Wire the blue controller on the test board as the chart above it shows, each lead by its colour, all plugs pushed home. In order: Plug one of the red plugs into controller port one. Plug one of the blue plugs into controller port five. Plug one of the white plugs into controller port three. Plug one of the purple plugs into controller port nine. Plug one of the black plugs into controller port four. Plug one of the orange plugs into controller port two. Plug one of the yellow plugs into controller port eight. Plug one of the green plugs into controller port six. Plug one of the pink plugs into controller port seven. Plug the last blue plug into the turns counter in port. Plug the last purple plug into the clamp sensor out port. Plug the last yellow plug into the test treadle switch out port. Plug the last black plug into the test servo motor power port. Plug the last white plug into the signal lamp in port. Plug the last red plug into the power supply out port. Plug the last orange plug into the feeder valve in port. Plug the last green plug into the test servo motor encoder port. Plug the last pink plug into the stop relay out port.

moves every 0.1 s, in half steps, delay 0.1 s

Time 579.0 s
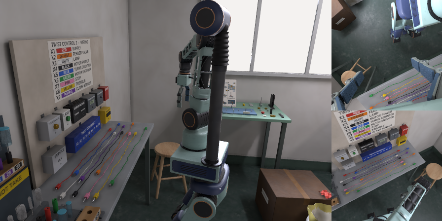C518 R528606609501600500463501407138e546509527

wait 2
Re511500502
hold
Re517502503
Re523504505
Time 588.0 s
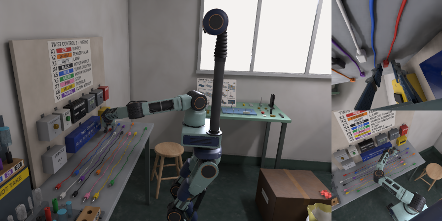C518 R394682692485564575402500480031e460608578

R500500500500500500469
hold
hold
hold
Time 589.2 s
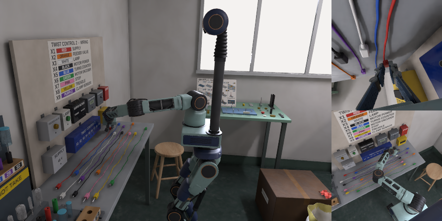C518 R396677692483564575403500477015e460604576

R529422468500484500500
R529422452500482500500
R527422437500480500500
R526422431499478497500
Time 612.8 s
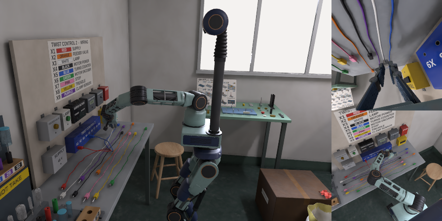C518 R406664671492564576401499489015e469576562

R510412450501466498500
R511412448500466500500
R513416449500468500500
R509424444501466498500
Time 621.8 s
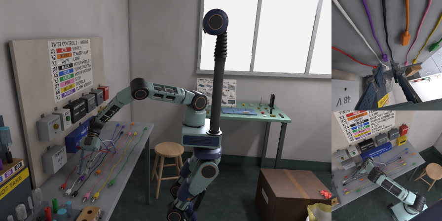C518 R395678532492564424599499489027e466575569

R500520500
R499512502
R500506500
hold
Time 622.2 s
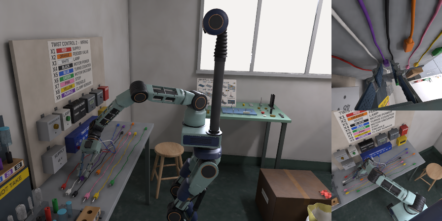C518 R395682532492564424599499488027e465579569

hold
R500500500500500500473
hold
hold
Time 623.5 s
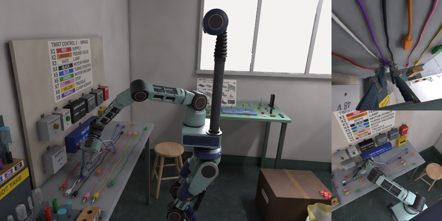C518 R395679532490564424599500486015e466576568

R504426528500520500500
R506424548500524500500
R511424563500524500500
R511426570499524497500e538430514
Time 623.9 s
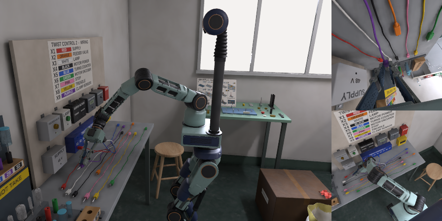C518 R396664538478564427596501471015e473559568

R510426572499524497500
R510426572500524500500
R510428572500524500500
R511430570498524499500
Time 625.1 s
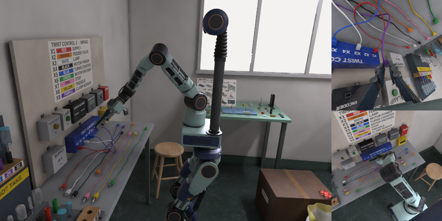C518 R403637592441564451564500423015e490531583

R513530600501526498500e475514525
R513530600500526500500e473518525
R515530598500526500500e472522527
R513530600500526500500e470522529
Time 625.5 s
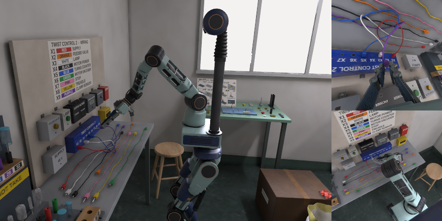C518 R406643614433564463548499412015e485534588

R515530598503526499500e472524530
R515530598503526499500e472526530
R516530599500526500500e470530533
R513530600500526500500e471530536
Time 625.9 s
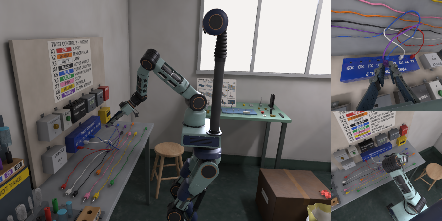C518 R409650636427564477530500404015e478540595

R510530593500526500500e475530534
R504532585501528498500e476532527
R487536563503526499500e477532511
R472538541502526501500e477534495
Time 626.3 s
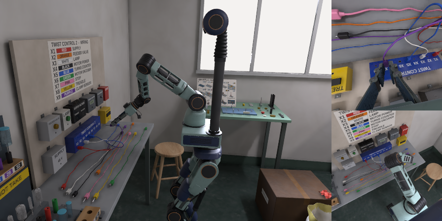C518 R411657656424564492510499401015e472547603

R460538522500524500500e480534483
R457534509500520500500
R466526502503516499500
R478516501502510501500
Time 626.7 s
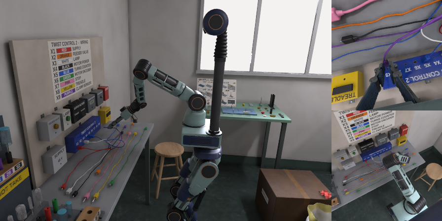C518 R403665663423564505493499400015e467555602

R489508498500506500500
hold
hold
hold
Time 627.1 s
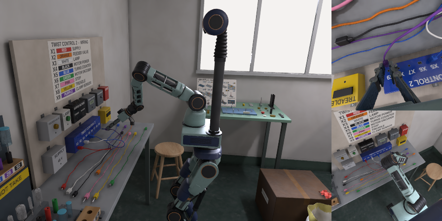C518 R400668663424564509488500401015e466556599

hold
hold
R495494504
R489488510
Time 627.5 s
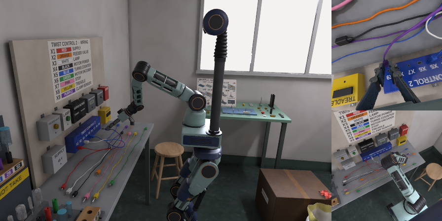C518 R400668663424564509488500401015e466556599

R485488509
R484492507
R481496505
R479500504
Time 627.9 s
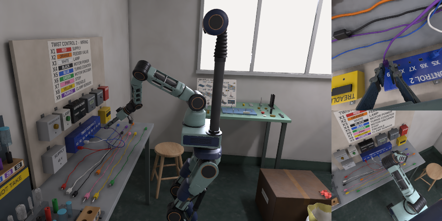C518 R397665664424564509488500401015e467555601

R477502502
R473500502
R470498503e494512499
R466498505
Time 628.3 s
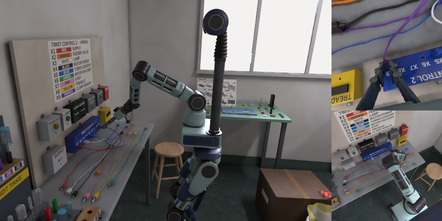C518 R393665665424564509488500401015e466556602

R467500503
R466500502
R476500501
hold
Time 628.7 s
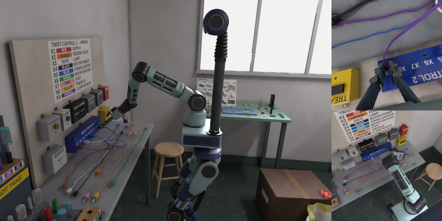C518 R388665666425565509488500401015e465558602

hold
R493498500
R501500498
R503498499
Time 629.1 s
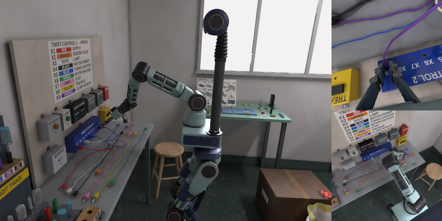C518 R388665666425565509488500401015e466558602

R503498499500500500500
hold
hold
R503498499500500500512
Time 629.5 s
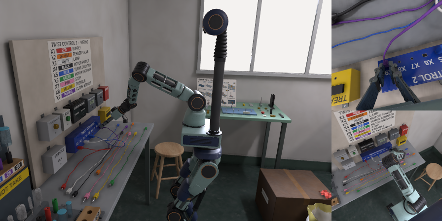C518 R388665666425565509488500401015e466557602

hold
hold
hold
hold
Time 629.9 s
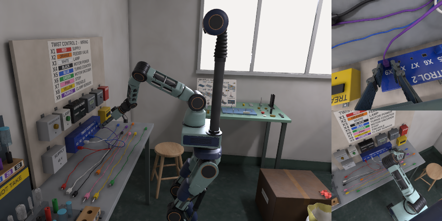C518 R389665666425565509488500401027e466557602

hold
R510494499
R521482496
R536464494500502500500
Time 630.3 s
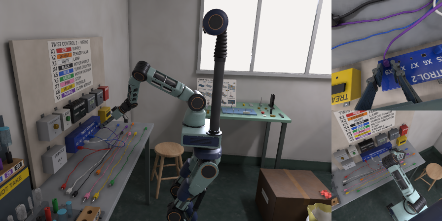C518 R390664665425565509487500401027e466556602

R550452495500506500500e530452478
R551452497500514500500
R543460499500522500500
R532474506500530500500
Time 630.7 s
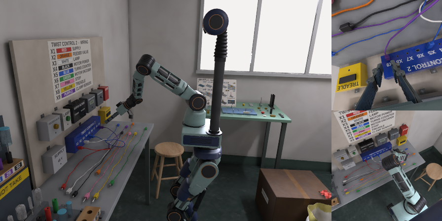C518 R401654665425565516480500402027e472547597

R523490509500534500500
R517498511500536500500
R514500511500536500500
R516500512500538500500e504512448
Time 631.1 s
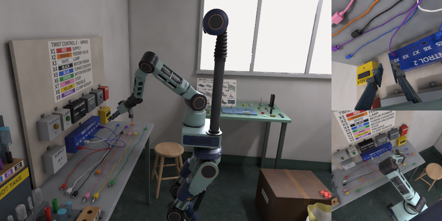C518 R405652667432564534455500411027e477542589

R516500512500538500500e502516447
R514500511500538500500e503520450
R514500511500536500500e502522452
R514500511500536500500
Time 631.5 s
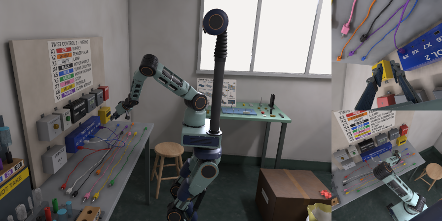C518 R409652669444565552432499427027e478545578

R514502511500538500500
R514502511501538498500
R514500511501536498500
R515500509500536500500
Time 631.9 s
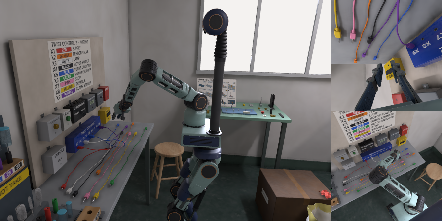C518 R412652672461565565414500449027e478550570

R517500511500538500500
R514500511502536501500
R514502511503536499500
R514506511501536498500
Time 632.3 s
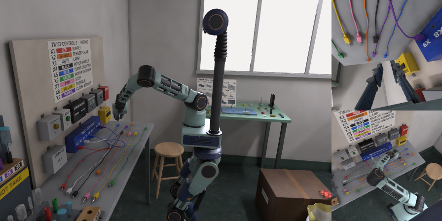C518 R415652675480564574403500475027e475557565

R513512510500534500500
R512532507500530500500
R507552504500526500500
R502568501500522500500
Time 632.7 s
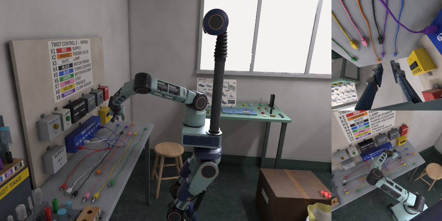C518 R418657676500564577400500500027e471567566

R500572500500516500500
R500558500500512500500
R502536501500508500500
R501516498
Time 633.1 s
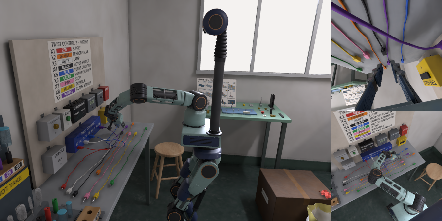C518 R418670677509564576401500512027e465581568

hold
hold
hold
R500506504
R500516507
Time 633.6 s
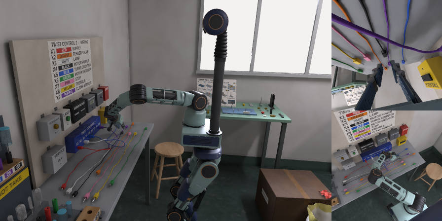C518 R418672677510564576401500513027e464583569

R501526510
R501530510
R500530507
R501526503
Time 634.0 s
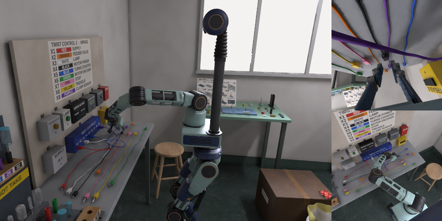C518 R419677679510564576401500513027e463587570

R500520500
R500514500
hold
hold
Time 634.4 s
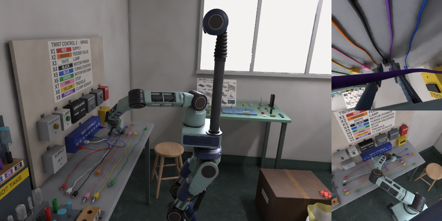C518 R419681679510564576401500513027e462590571

R501500498500498500473
hold
hold
hold
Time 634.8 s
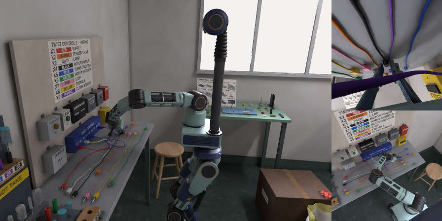C518 R419681679509564576401500512017e462589570

hold
hold
hold
hold
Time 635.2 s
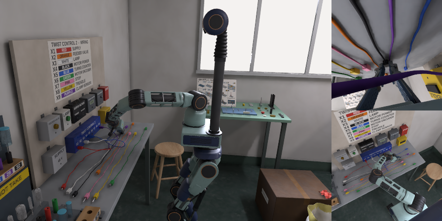C518 R419681679509564576401500512015e463589570

R500486500500498500500
R500472500500494500500
R499450497500488500500
R497430493500482500500
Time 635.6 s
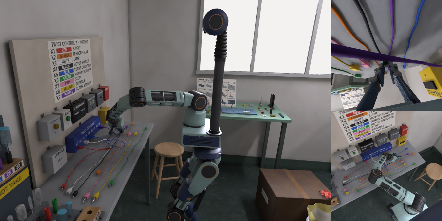C518 R419677679506564576400500508015e463586570

R494416480500476500500
R493414470500472500500
R491414461503468499500
R489414458503466499500
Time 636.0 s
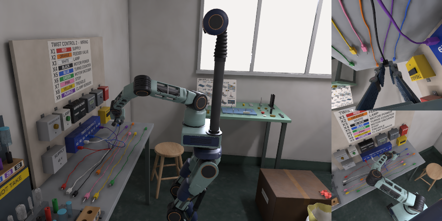C518 R417659673491564576401500488015e470570564

R488414455500464500500
R488416455500464500500
R487424452500464500500
R486438447501464498500
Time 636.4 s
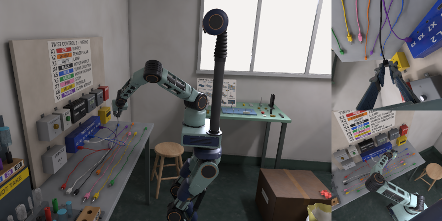C518 R414640663469564571408500461015e484550559

R483470440501464498500
R480504429500464500500
R480530422500464500500
R480542417500464500500
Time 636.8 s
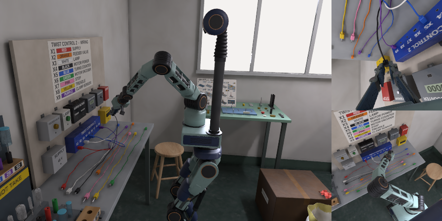C518 R411636649452564560422500437015e496539558

R479548416500464500500
R478548414500462500500e500520477
R480548415500462500500e496522479
R480548415497462501500e492524483
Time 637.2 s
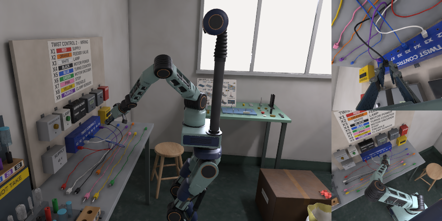C518 R406646629437564544443501418015e497543553

R477548423497464501500
R473546429498466499500
R465546450500468500500
R460544470500470500500
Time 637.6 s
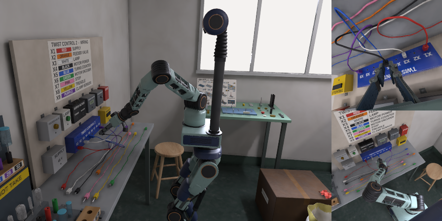C518 R401657613428564525467500406015e495549549

R454542490500474500500
R454536502498478499500
R464528506498484499500e460528527
R478518505500490500500e474524515
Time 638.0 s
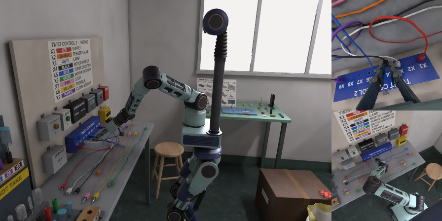C518 R391666611424564512485500401015e484557554

R490506501
hold
R502500501500500500500
hold
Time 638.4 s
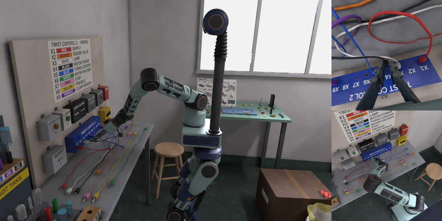C518 R389668611424564509488500401015e480560556

R499500502
hold
R492496505
R486490508
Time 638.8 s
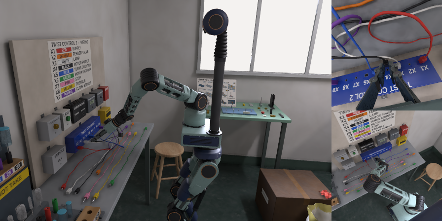C518 R389668611424564509488500401015e480560556

R482490510
R480492509
R480494506
R481498505
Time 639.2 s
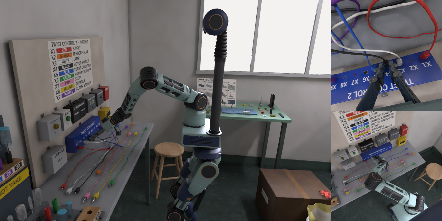C518 R385666613424564509488500401015e479558559

R477500502
R472500504
R469500504e490512505
R469500504
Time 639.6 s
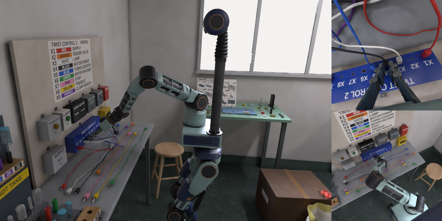C518 R382665614425566509488500401015e477558562

R472500504
hold
hold
R487500502
R500500500500500504500
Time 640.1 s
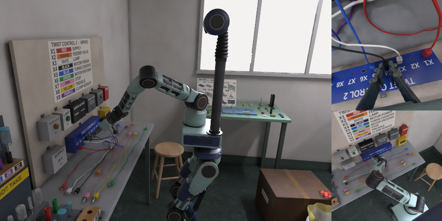C518 R382665614425566509488500401015e477558562

R502500501
hold
hold
R500500500500500500512
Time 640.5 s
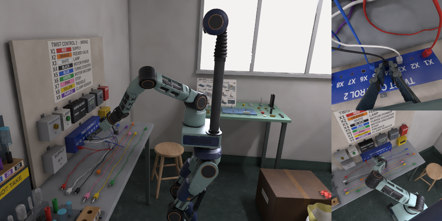C518 R382665614424565509489500401015e477558561

hold
hold
hold
hold
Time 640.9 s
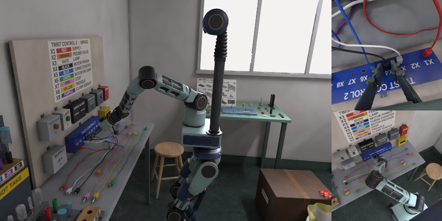C518 R382665614424565509489500401027e477558561

hold
R510492499
R523480498
R538464495500504500500
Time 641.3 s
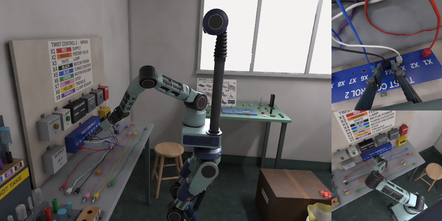C518 R383664613424565509489500401027e478557561

R550454498500508500500e547454482
R553452514500516500500
R552460534500524500500
R544478562500530500500
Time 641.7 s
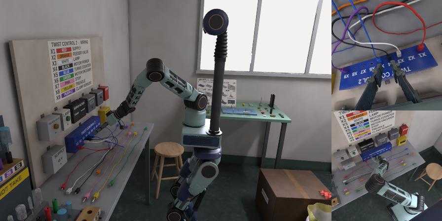C518 R394654615425565515480500402027e487548558

R537494584501534498500e499498502
R532502597500534500500e486510508
R534506601500534500500e478514512
R534506601500534500500e475514518
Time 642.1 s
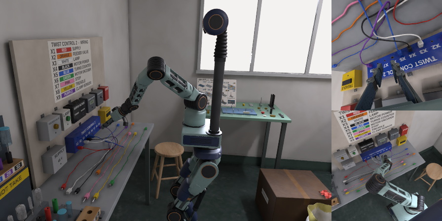C518 R402653634431565533456500410027e488546559

R534504601500534500500e473514521
R532504600500532500500e473514525
R532504597500532500500
R534506601501534498500
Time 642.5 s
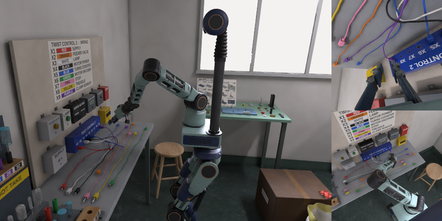C518 R410654656442565549435499424027e482549564

R534506601501534498500
R535504599502534501500
R534504596502532501500
R535504599500534500500
